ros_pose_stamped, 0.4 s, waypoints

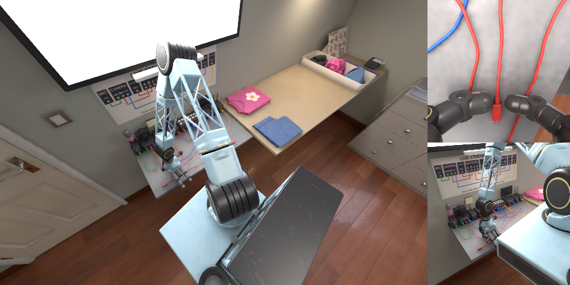R 495 6 13, -3 0 -100, -100 -4 3, 13, tips 0 -19 158, 30 125 157, 0 17 160, -30 124 157. Base. Camera -9 151 995, 41 -42 -81, -72 -69 0
pose: {position: {x: 0.4955, y: 0.0065, z: 0.0129}, orientation: {x: 0.722, y: -0.692, z: -0.010, w: 0.009}}
gripper: {position: 0.0126}
thumb: {thumb_x: 0.0000, thumb_y: -0.0189, thumb_z: 0.1582}
index: {index_x: 0.0303, index_y: 0.1250, index_z: 0.1567}
middle: {middle_x: 0.0000, middle_y: 0.0170, middle_z: 0.1599}
ring: {ring_x: -0.0303, ring_y: 0.1245, ring_z: 0.1571}
base: {forward: 0.0000, left: 0.0000, turn_left: 0.000}

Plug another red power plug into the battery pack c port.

pose: {position: {x: 0.4949, y: 0.0069, z: 0.0028}, orientation: {x: 0.722, y: -0.692, z: -0.010, w: 0.009}}
gripper: {position: 0.0124}
thumb: {thumb_x: 0.0000, thumb_y: -0.0188, thumb_z: 0.1576}
index: {index_x: 0.0303, index_y: 0.1251, index_z: 0.1569}
middle: {middle_x: 0.0000, middle_y: 0.0171, middle_z: 0.1600}
ring: {ring_x: -0.0303, ring_y: 0.1244, ring_z: 0.1572}
